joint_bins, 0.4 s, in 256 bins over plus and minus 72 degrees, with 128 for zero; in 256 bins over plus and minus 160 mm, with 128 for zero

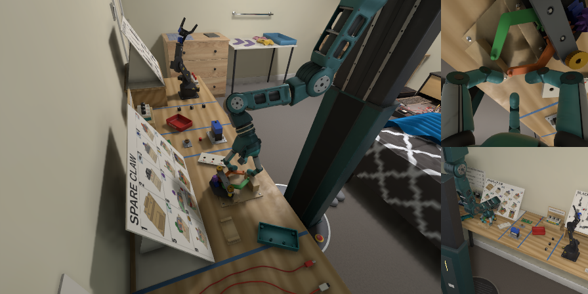R joints 13 9 74 35 -102 62, 395 -12 39, 0 0 -100, 28 -96 0, 41, tips 0 -29 137, 25 14 136, -25 15 136. Torso joints 835. Base. Camera 724 394 565, -38 -67 -64, -89 46 5

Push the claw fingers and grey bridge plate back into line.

127 127 129 128 128 129 72 128 128 128 128 128 128 128 128 128 128 128 128 128
